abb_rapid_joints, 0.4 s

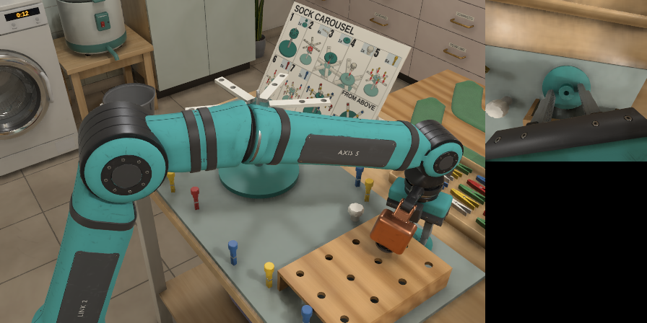R joints 0 17 90 0 73 141, 817 6 32, 0 0 -100, 63 -78 0, 44. Camera 297 -625 807, 20 77 -61, 96 -27 -3
MoveAbsJ [-0.4,16.8,90.1,0.1,72.9,141.3], vmax, fine, tool0;
g_MoveTo 43.7;

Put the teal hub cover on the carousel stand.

g_MoveTo 0.2;
